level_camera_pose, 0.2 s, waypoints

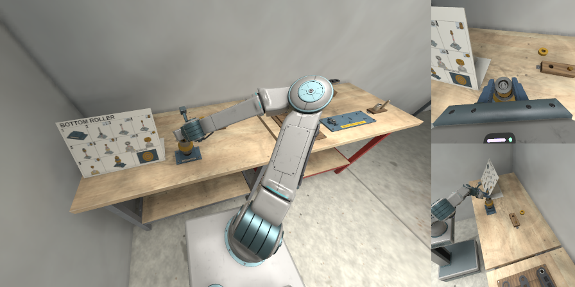R -164 504 516, -41 67 62, 84 0 55, 38. Base. Camera 700, 0 75 66, 100 0 0
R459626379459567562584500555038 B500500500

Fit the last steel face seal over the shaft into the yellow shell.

R459630379460567562584500555028
